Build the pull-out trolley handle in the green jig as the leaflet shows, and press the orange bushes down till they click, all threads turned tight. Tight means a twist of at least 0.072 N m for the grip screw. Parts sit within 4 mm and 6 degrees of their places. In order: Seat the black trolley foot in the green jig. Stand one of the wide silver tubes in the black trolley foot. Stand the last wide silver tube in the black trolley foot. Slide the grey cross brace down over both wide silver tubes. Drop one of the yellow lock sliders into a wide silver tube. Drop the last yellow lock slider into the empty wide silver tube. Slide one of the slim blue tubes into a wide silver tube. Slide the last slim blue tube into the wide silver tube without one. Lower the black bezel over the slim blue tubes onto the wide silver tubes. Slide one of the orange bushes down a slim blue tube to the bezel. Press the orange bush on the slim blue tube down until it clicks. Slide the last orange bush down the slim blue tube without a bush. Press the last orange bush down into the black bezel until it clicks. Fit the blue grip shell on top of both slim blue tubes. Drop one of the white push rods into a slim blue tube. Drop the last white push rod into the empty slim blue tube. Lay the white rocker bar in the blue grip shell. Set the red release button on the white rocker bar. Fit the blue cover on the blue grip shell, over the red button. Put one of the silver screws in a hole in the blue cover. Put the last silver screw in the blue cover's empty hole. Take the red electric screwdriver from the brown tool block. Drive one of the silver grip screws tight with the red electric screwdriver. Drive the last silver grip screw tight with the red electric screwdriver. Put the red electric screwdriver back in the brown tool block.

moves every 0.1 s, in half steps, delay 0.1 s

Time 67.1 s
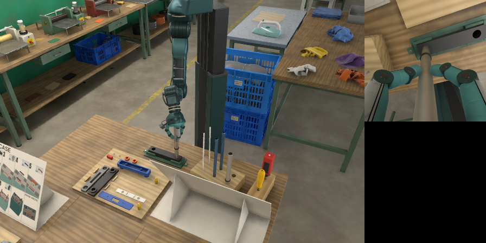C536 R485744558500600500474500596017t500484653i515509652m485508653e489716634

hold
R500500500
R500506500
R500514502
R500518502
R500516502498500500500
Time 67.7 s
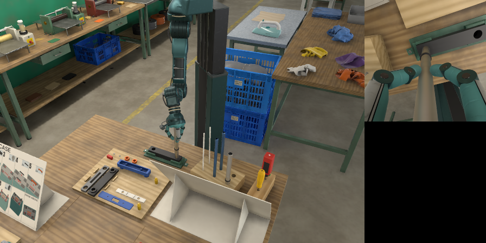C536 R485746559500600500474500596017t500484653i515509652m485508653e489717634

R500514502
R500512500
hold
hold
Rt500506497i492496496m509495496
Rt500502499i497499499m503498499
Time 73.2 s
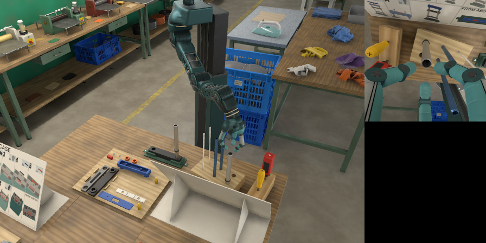C536 R548715505500600500437500578033t500475653i522512653m479512652e517674579

R498516500e500522498
hold
hold
R500500502
hold
R500502502500498500500
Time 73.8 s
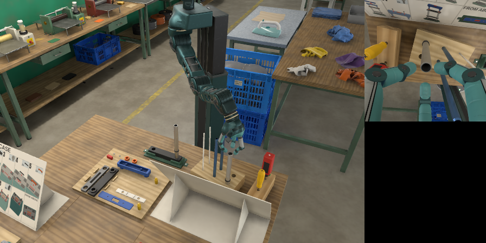C536 R548718505500600500437500578033t500475653i522512653m479512652e517679579

R498518502
R498538502
R498558502
R498572502
R500580500
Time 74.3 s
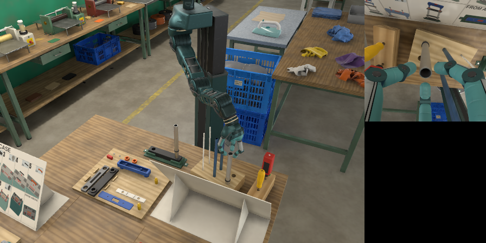C536 R548725505500600500437500577033t500475653i522512653m479512652e517682580

R500582500
R500572500
R500562500
R500546500
R500530500
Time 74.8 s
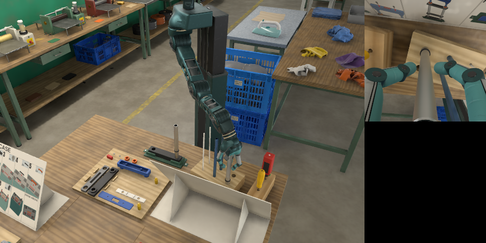C536 R548744505500600500437500577033t500475653i522512653m479512652e516686582

R500520500
R500514500
hold
hold
Rt500503500i498499500m502499500
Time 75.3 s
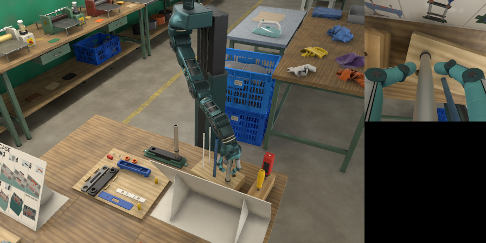C536 R548749505500600500437500577033t500475653i522512653m479512652e516686582

Rt500506500i495497500m504498500
Rt500506500m504498500
Rt500506500i495497500m504498500
Rt500506500i495497500m504498500
Rt500501500i495497500m504498500
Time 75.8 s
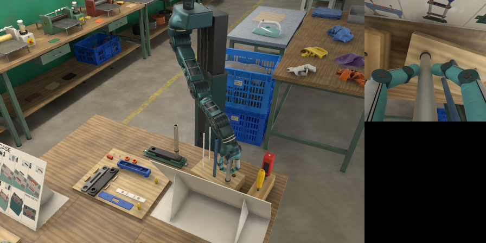C536 R548749505500600499437501577021t500482653i517510653m483510652e516686582

Ri500500499m504497500
Rt500503499i497498499m501500500
Rt500508497i492495496m505497497
Rt500512495i487492493m510494494
Rt500514494i483490491m514492492
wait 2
R498494502i485491492
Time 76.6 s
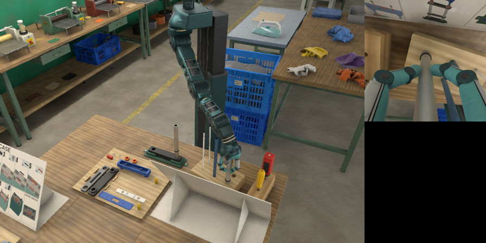C536 R548749505500600499437501577016t500484653i515509653m486508652e516686582

R498480502
R500464502t500511495i486492493m511494494
R500456502t500509495i488493494m509495495
R500454502t500510496m510495495
R500454500t500511495i486492493m511494494
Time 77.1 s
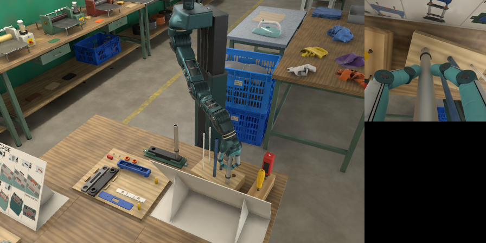C536 R548742505500600499437501577017t500484653i515509653m486508652e516687582

R500462500t500512494i485491492m512493493
R500470500t500513494i484490491m513493493
R498478502502500502500
R500482500
R500490502
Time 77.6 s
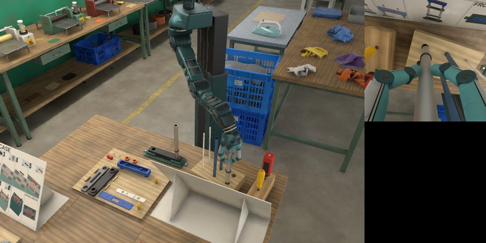C536 R547734505500600500437500577016t500484653i515509653m486508652e516685581

hold
hold
hold
R500496500
R500484500e500490500
R500470500e500476500
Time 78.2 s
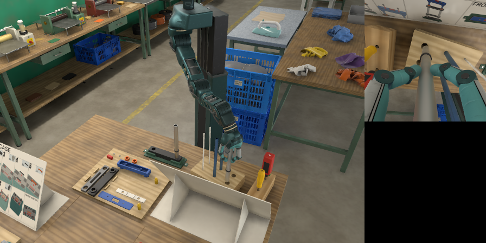C536 R547733505500600500437499577016t500484653i515509653m486508652e517685581

R500456500e500464500
R500456500t500510495i486492493m512494494e498462502
R500462500t500509496i488493494m510495495e498466502
R500466500m510495495e498468502
R500470500500500500500m510495495e498470502
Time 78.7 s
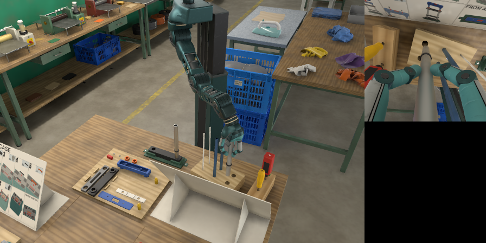C536 R548722505500600500437500577016t500484653i515509653m486508652e517677581

R500468500t500509496m510495495e498468502
R500468502e498466502
R500462500e498462502
R500460500e500462500
R500462500e500464500
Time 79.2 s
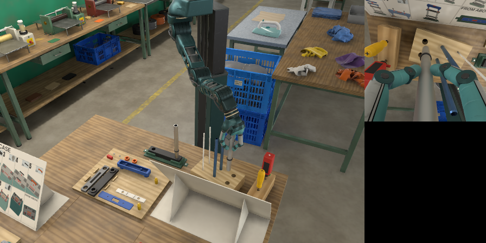C536 R548714505500600500437500577017t500484653i515509653m486508652e517668581

R498466500e498468502
R500468500e498468502
R500468500e498468502
R500466502e500468502
R500470502e498468502
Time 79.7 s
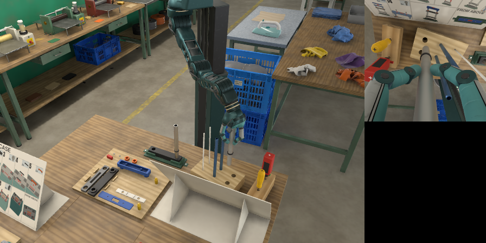C536 R548705505500600500437500577017t500484653i515509653m486508652e517659581

R500482500e498472502
R500494500m510495495e498484502
Rm510495495
Rm510496495
Rm511496495
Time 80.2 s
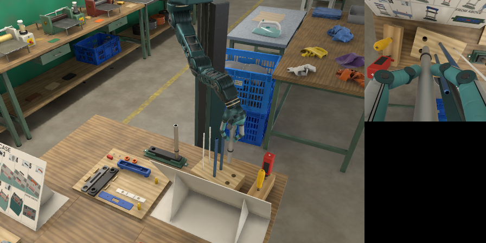C536 R548702505500600500437500577017t500484653i515509653m486508652e517654581

Rm511496495
R488502501500502500500m511496495
R468508502500504500500m511496495
R436518504500508500500m511496495
R410526507500512500500m511496494
R393532513500516500500m511496494
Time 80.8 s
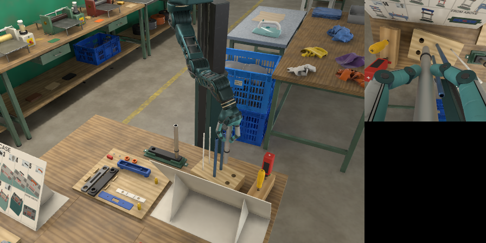C536 R541703505500600500439500579017t500484653i515509653m486508652e513658582

R390532521500518500500m511496494
R391532529500516500500m511496495
R395532535500516500500m511496495
R396534539500516500500m511496495
R399534545502516500500m512495494
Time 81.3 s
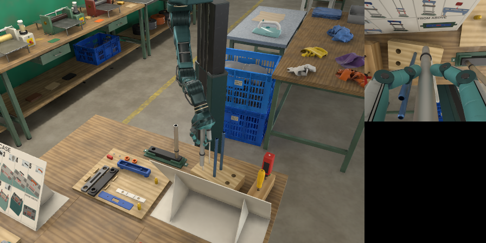C536 R514712511500600499451501587017t500484653i515509653m485508652e499675590

R400534553502516500500m511496495
R404534558500516502500i487493493m512495494
R409536563500516502500i488493494m511496495
R414536569502516500500t500510496i486493493m512495494
R419536576502518500500t500508496i488494494m511496495
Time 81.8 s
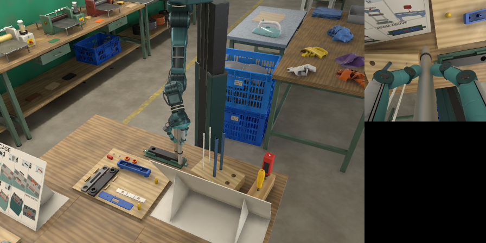C536 R488721525500600499464501593017t500484653i515509653m486508652e487688603

R423534580500518502500m511496495
R428536585500516502500t500509496i487493494m512496495
R434536589502516500500t500510495i486492492m513495493
R441536594502518500500t500509496i487493493m512496494
R447534597502518500500m512496494
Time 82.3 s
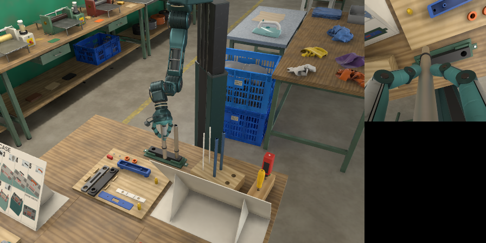C536 R469730546500600499479501598017t500484653i515509653m486508652e482699622

R459532590500516500500m512496494
R469528578500514502500i488494494m511496495
R479520559502510502500t500510496i487493493m512495494
R489512540502506500500t500509496i488494494m511496495
R493508523m511496495
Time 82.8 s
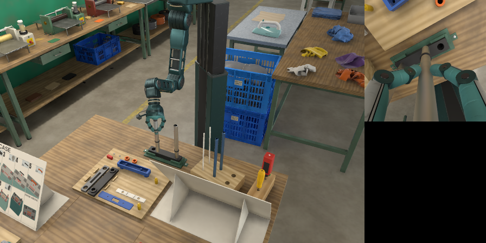C536 R459738568500600499492501600017t500484653i515509653m486508652e484705640

R495506513502502500500i488494494m511496495
R497504508i488494494m511496495
Ri488494494m511496494
Ri488494494m511496494
Ri488494494m511496494
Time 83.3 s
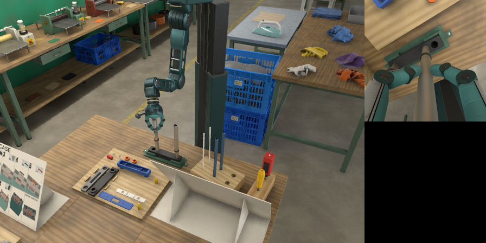C536 R457739571501600500494500600017t500484653i515509653m486508652e485706643

Ri488494494m511496495
R493500505i488494494m511496495
R482504514i488494494m511496495
R472508520i488494494m511496495
R472512520i488494494m511496495
R480514515i488494494m511496495
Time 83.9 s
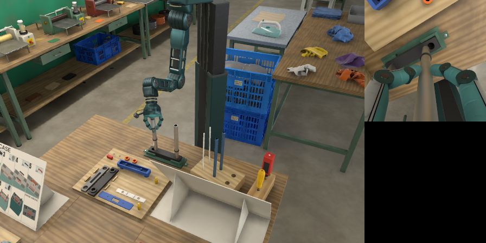C536 R454740574501600500494500600017t500484653i515509653m485508652e485706644

R491512507i488494494m511496495
R498510502i488494494m511496495
R500510500i488494494m511496495
R500508500i488494494m511496495
Ri488494494m511496495
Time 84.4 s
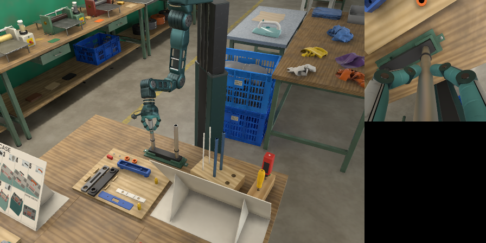C536 R452743576501600500494500600017t500484653i515509653m485508652e485706645

Ri488494494m511496495
Ri488494494m511496495
Ri488494494m511496495
R500504500498500502500i488494494m512496495
R500512502i488494494m512496495
R502516502i488494494m512496495
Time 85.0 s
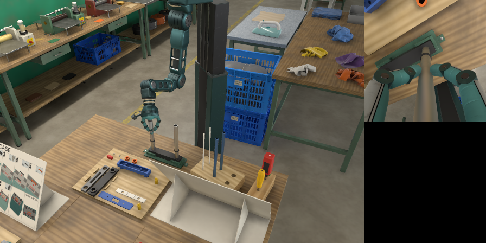C536 R452744576500600500494500600017t500484653i515509653m485508652e485706646

R502516502i488494494m512496495
R502516502498500500500i487494494m511496495
R500514500t500508496i487494494m512496494
R500508500i487494494m512496494
Ri487494493m512496494
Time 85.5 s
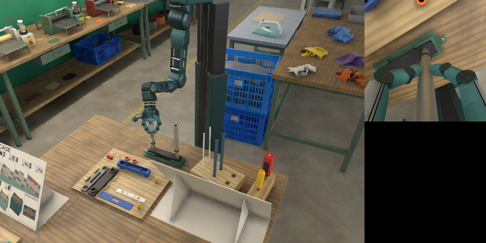C536 R452748576500600499494501600017t500484653i515509653m486508652e486707648

Rt500509496i486493493m513496494
R500502500t500511495i485492492m514495493
Rt500509496i487494493m512496494
Rt500504498i494497497m506498497
Rt500499500i500500501m500500501
Rt500499500i501500500m499500500
Rt500499500i501501500m499501500
Rt500498499i502501499m498501499
Rt500497499i503502499m497502499
Rt500492500i506504500m493504500
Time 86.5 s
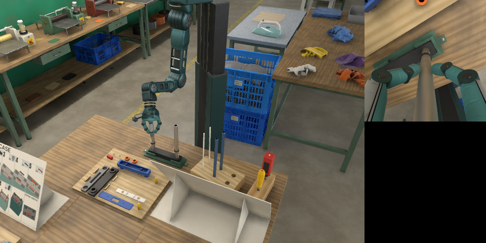C536 R452748576500600499494501600022t500481653i517510653m483510652e486707648

Ri505503499m495503500
Ri503502500
hold
hold
R500482500t500497500i502501500m497502501
R500458500t500492500i507504500m492505501
